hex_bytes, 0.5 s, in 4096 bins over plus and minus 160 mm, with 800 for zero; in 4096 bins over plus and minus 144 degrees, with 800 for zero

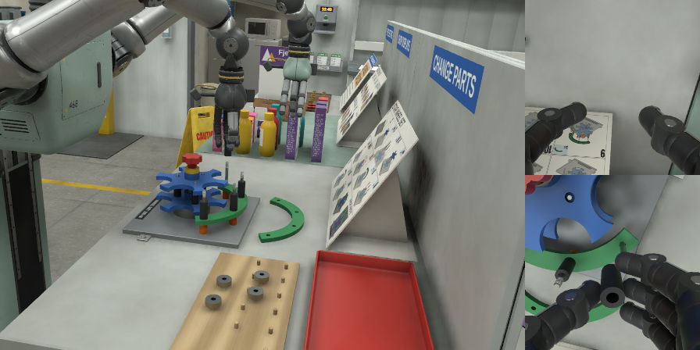R -64 328 1144, 0 100 0, -25 0 97, 14, tips 0 -17 144, 23 11 146, 0 15 147, -23 12 146. L 107 281 1349, 0 100 -1, 16 1 99, 41, tips 0 30 145, 23 -102 129, 0 -28 146, -23 -100 131. Base. Camera 495, 2 34 94, 100 -6 0

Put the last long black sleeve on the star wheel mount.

7F389B88F800800800FFF800800800800800800800800800800800800800800800800800800AC2800800800800800800800800800800800800800800800
